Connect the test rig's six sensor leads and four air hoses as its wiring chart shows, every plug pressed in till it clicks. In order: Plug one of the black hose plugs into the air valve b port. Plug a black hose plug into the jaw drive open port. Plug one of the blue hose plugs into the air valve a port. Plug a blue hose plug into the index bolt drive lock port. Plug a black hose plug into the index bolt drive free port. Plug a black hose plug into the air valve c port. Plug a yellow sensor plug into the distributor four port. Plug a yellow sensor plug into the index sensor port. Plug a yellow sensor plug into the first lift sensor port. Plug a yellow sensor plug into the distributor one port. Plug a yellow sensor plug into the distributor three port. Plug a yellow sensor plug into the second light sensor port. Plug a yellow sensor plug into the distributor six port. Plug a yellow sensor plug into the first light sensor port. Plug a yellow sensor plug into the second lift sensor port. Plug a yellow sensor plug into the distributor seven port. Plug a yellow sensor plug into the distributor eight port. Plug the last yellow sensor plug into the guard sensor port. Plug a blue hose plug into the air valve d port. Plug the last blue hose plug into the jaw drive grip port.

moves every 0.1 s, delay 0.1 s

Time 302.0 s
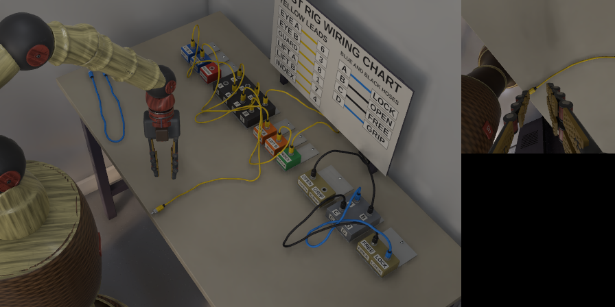C551 R454847517498598478600502501033e398705485

R493511478504529498500
R493513479504527497500
R495517484503524498500
R496519489502519498500
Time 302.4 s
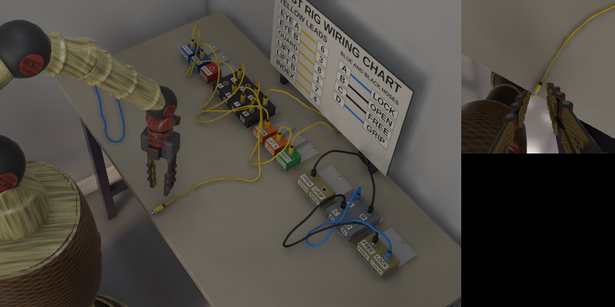C551 R451853509493599486591500459033e398706480

R499517495502514498500
R499513497501509499500
R500506498501505500500
R499501499
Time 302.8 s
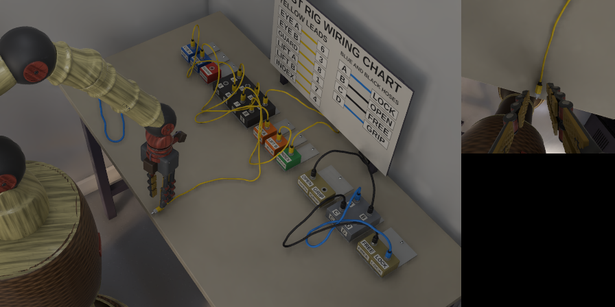C551 R450860506492599490580500440033e400709480

R499499499500500499500
hold
hold
R499503499500499501500
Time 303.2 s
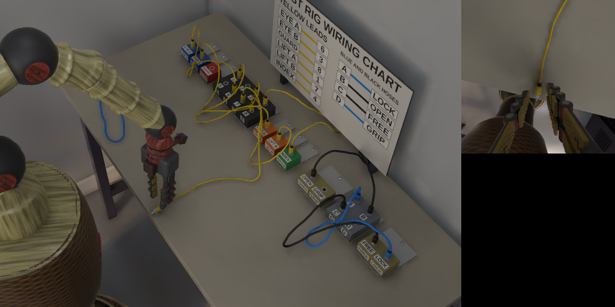C551 R450861506493599491579500438033e401709480

R500509499499498501500
R500513499499498501500
R500514499499498501500
R499513499
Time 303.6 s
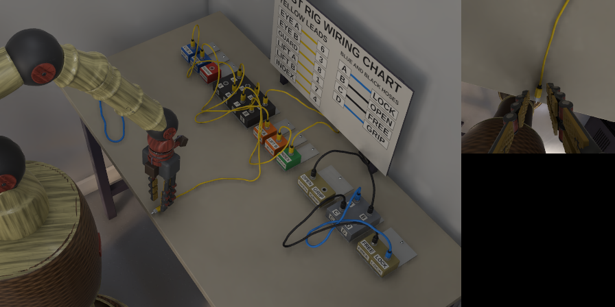C551 R451865506492599490580500440033e403712481

R499510499
R499506499500500499500
R499504499
hold
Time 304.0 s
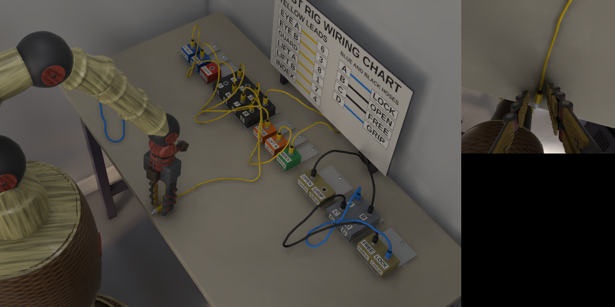C551 R451870506491599488581500441033e406715483

hold
R499502499500500501467
hold
Re523486514
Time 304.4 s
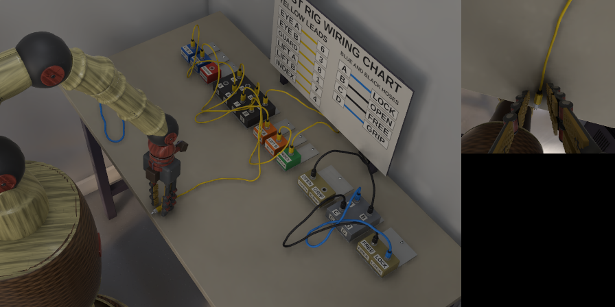C551 R451870506492599488580500441033e406715483

hold
hold
Re518490511
Re518490510
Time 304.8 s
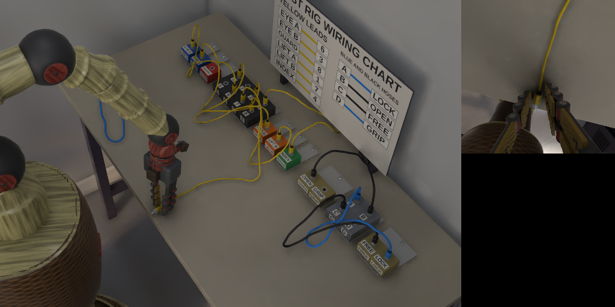C551 R451870506492599488580499440023e408714484

hold
hold
hold
R498498498
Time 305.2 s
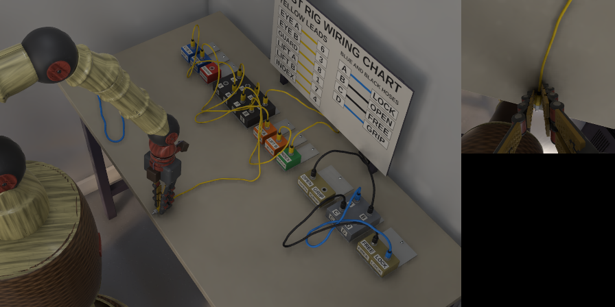C551 R451870506492599488580500441014e409713485

R498494498
R499488499
R499484499
R499483499
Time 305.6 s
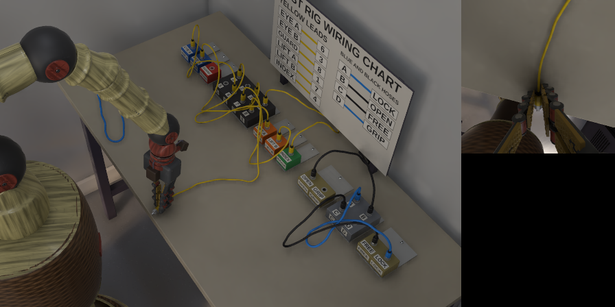C551 R451868506491599488581500441013e408712484

R499486499500500500500
R499490499
Re510489506
R500497499
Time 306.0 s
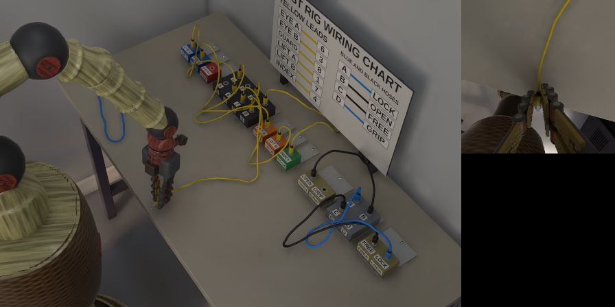C551 R450863506491599489581500441013e405709483

hold
hold
hold
R500491508501498499500
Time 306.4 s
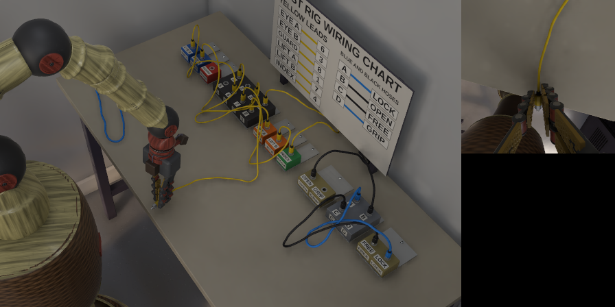C551 R451863506491599488581500441013e406707483

R502483519502496497500
R504475531505495495500
R504470540508495494500
R504466546510497493500
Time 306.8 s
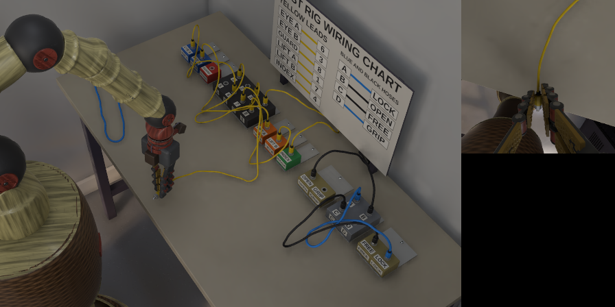C551 R452857514496600491583498445013e403704484

R504466549513498491500
R504467550514496489500
R503468549514493488500
R502468549515492487500
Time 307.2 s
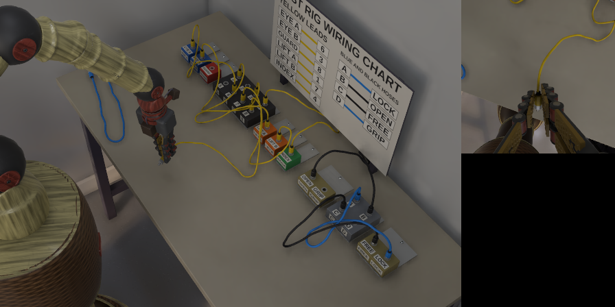C551 R454844534510599507586495449013e393698482

R502469548516492486500
R503472548517492485500
R504474549517493485500
R505478550518493485500
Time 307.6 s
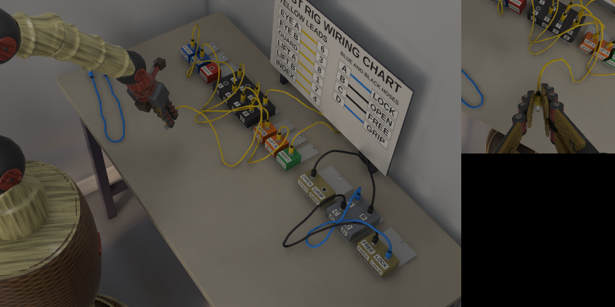C551 R456831555528591530589487457013e386696478

R506481551519493486500
R505486548518494487500
R505490544517496488500
R506494543516498489500
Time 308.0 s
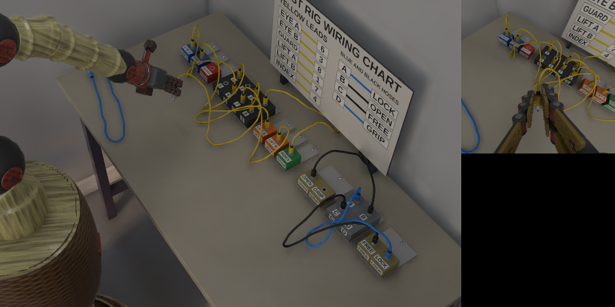C551 R459824576541574553590479461013e385699480

R508497544517500490500
R510499546518503491500e517523537
R512502547519508493500e518525547
R513506547519513496500
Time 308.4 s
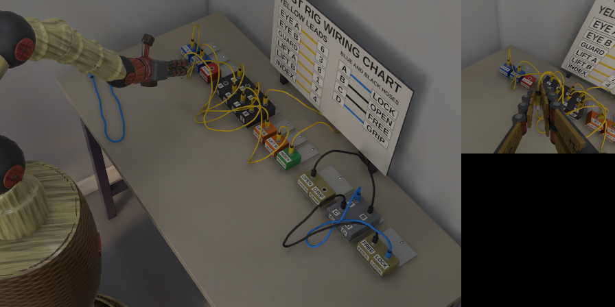C551 R463823596550554568586476455013e390708491

R512509544518514497500
R512508541516514496500
R512511537514513495500
R513513534511512495500
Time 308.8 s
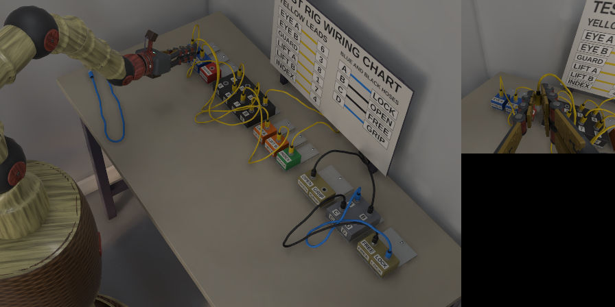C551 R469827616566534568575485435013e395721510

R514517530510511496500
R515521525508510496500
R516527519507509496500
R515529513505508497500
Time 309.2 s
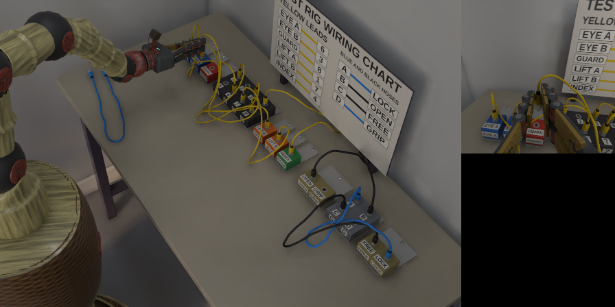C551 R475834630578520560562491422013e397739527

R512530508504506498500
R508526503
R504522499501501499500
R502514497
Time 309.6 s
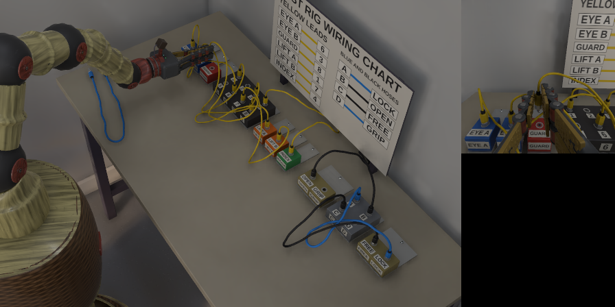C551 R480847635583514554555493417013e399755536

R500510497
R499504499
hold
hold
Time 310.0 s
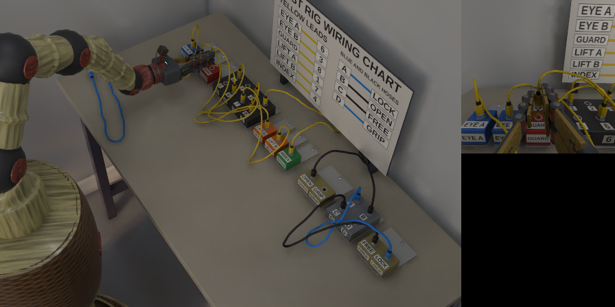C551 R481852635584513553554493416013e400760537

hold
R501503497
R502507497501501500500
R501507498
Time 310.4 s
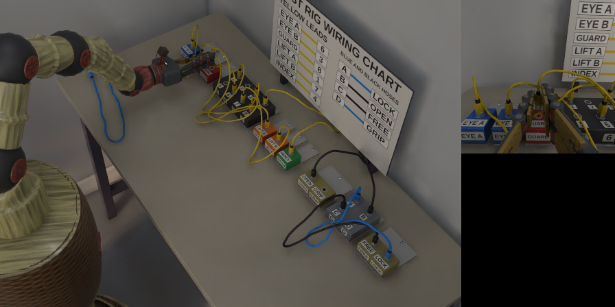C551 R481854635584514553554493416013e400760538

R500504499501500500500
R499501499
R499501498
R499502498
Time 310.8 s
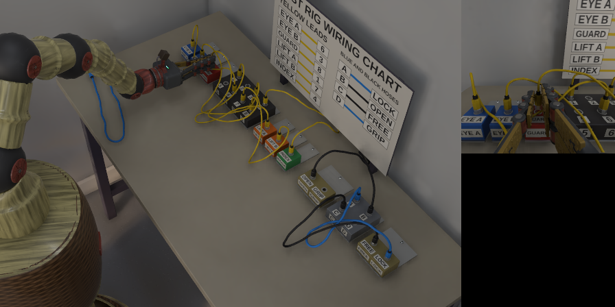C551 R482856635584513553554494416013e401763538

R499502498
hold
hold
hold
R499505497500500499500
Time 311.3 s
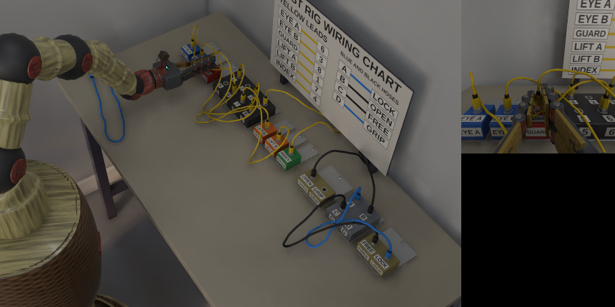C551 R482856635584512553554494416013e401764538

R498509497501500498500
R498512497
R498512497
Re498515495
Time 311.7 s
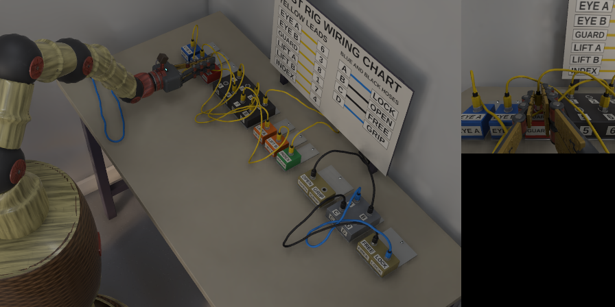C551 R481857635584508553554494416013e401768539

hold
R499502497e499503496
R500498497e499499496
hold
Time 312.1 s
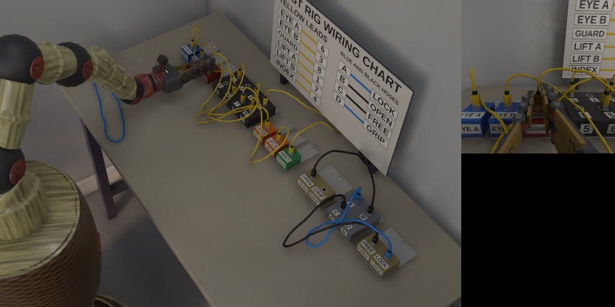C551 R481858635584509553554494416013e400769538

R499498497
hold
hold
R499498497500500500512
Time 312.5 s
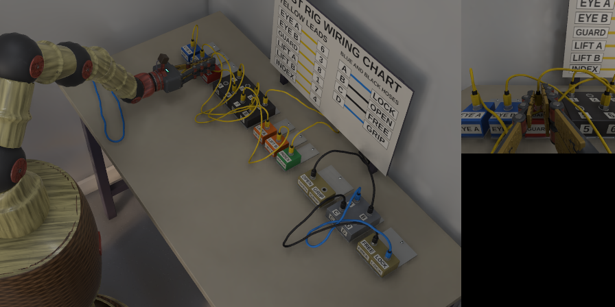C551 R481858635584510553554495416013e400768537

hold
hold
hold
hold
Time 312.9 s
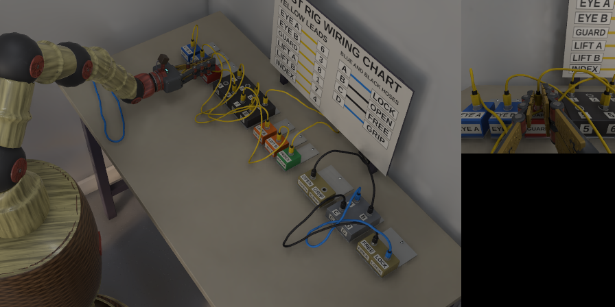C551 R481858635584510554554495416016e400768537

hold
hold
hold
R494496495
R484493489
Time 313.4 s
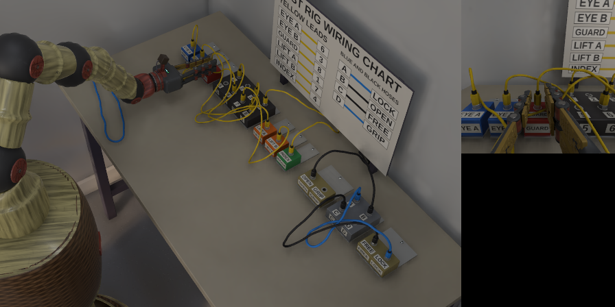C551 R481858634584510553554495416025e400768537

R476485484497498499500
R474474483492495497500
R477467485486491495500
R482467488480488494500
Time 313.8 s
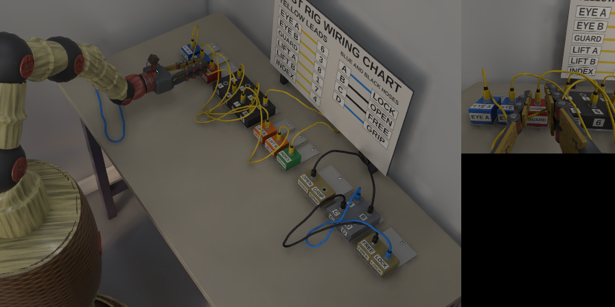C551 R473853629582512556557489419025e396759532

R487470491477486493508
R488473493477485491500
R488476494477484490500
R487479495478483490500
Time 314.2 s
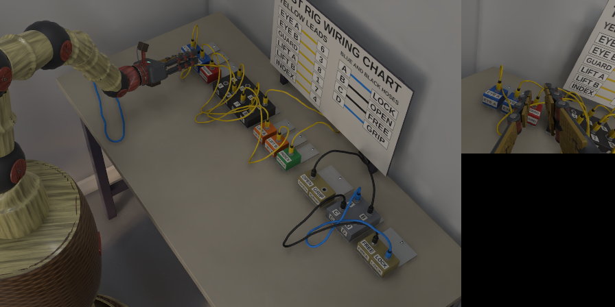C551 R466842625572523566569460439025e395740523

R486481496478483489500
R485485496479483488500
R484488498480482488500
R484491499480481488500
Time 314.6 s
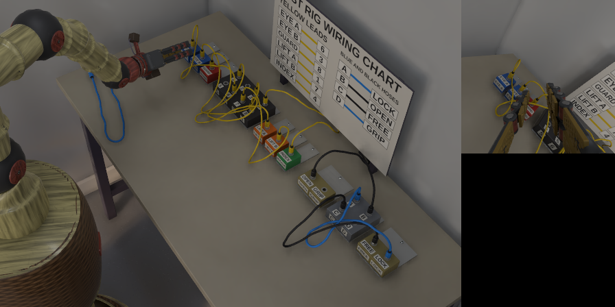C551 R460835623559536572571435473033e394726515

R484493499481481487500
R485494500482481486500
R485495500483481485500
R485497500483480485500
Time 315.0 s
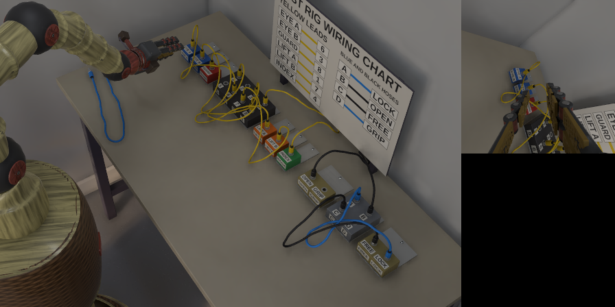C551 R454833623547546575559420512033e394719511

R484497500484480485500
R482499500484481485500
R480499501484481485500
R478501502484481485500
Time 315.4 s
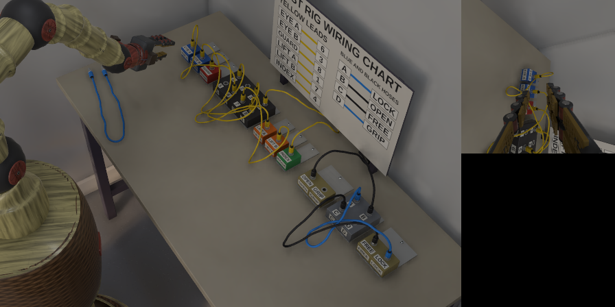C551 R447833624537555575533417546033e393714510

R478502502484481486500
R479503502483480486500
R480502502484480486500
R480503502485480487500
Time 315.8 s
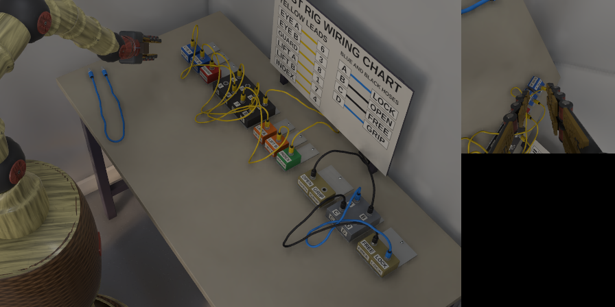C551 R438834625529566569499428569033e392711511

R479503503485479487500
R480503503485478487500
R482504502487479489500
R485503502489482491500
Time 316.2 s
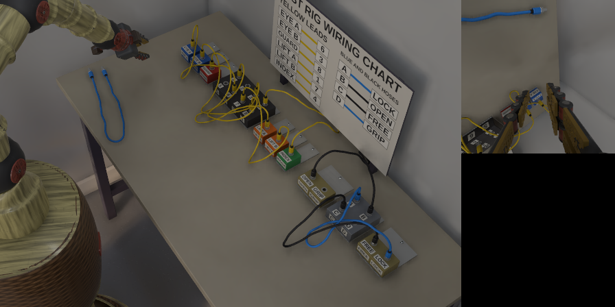C551 R430836627522576561463449577033e391708516

R486502501490485492500
R488500502492487493500
R490501501494488495500
R491501501495490496500
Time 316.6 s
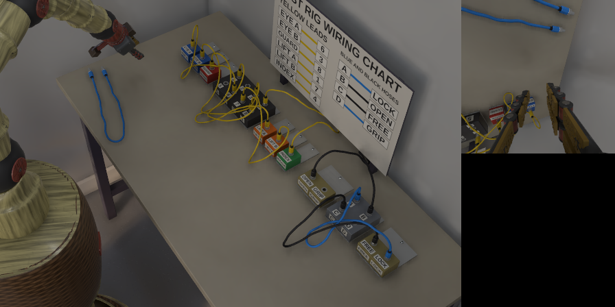C551 R425838628518582554440466572033e390708519

R492501501495491496500
R492501501495491496500
R493500500496491496500
R493500500496491497500
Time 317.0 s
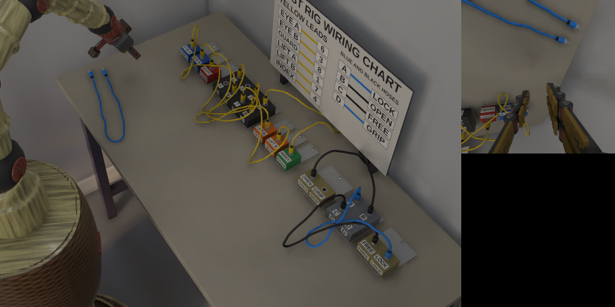C551 R422840629516585550428475565033e389707522

R493501500496491497500
R493500501496492497500
R493500501496492497500
R493500501496491497500
